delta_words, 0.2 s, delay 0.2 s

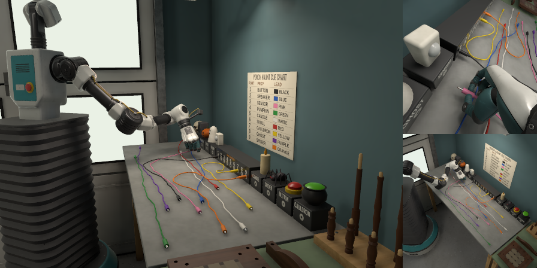R -29 390 1532, 20 95 23, 30 16 -94, 0, tips 19 35 106, 19 56 108, 6 45 63, -10 43 56, -22 42 50. Base. Camera 419, 0 19 98, 100 2 0

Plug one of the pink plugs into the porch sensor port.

R left 7 down 18 away 24 tipnear 9 cw 1 tipright 2 close 1t501509496i502489493m500500500r500500500l500500500 B500500500
